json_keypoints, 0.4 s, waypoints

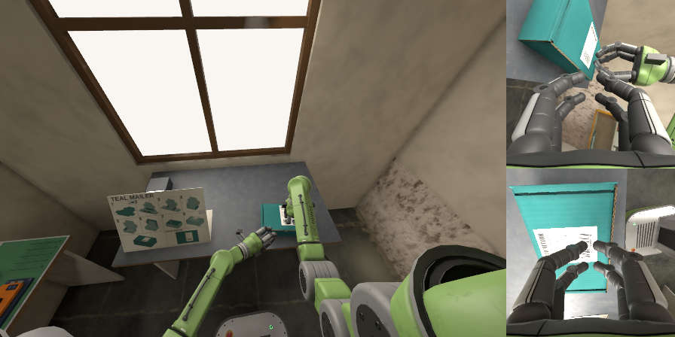R 503 -253 119, 0 0 -100, -99 16 0, 7, tips 18 -12 147, 18 11 147, -18 11 147, -18 -11 146. L 426 -136 144, 46 -81 -37, 18 -33 93, 15, tips 18 15 147, 18 -16 146, -18 -15 147, -18 15 146. Base. Camera 114 -12 888, 70 -10 -71, -14 -99 0
{"right": {"points": [503.1, -252.4, 238.9, 516.4, -254.7, 118.9, 489.9, -250.4, 118.9], "thumb": [18.3, -11.5, 146.7], "index": [18.4, 11.3, 146.7], "middle": [-18.4, 11.4, 146.7], "ring": [-18.4, -11.5, 146.1]}, "left": {"points": [371.7, -39.5, 189.0, 429.7, -142.1, 160.4, 423.2, -130.5, 127.5], "thumb": [18.2, 15.5, 146.8], "index": [18.4, -16.0, 146.5], "middle": [-18.4, -15.5, 146.7], "ring": [-18.4, 15.4, 146.5]}, "base": [0.0, 0.0, 0.000]}

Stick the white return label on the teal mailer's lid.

{"right": {"points": [500.4, -266.4, 253.5, 515.7, -268.9, 133.5, 485.4, -264.0, 133.5], "thumb": [18.3, -14.6, 146.7], "index": [18.4, 14.3, 146.7], "middle": [-18.4, 14.4, 146.7], "ring": [-18.4, -14.4, 147.1]}, "left": {"points": [376.9, -36.5, 196.0, 435.3, -139.6, 168.9, 428.2, -127.0, 133.1], "thumb": [18.2, 18.5, 146.9], "index": [18.4, -18.0, 146.4], "middle": [-18.4, -18.5, 146.7], "ring": [-18.4, 18.4, 146.5]}}
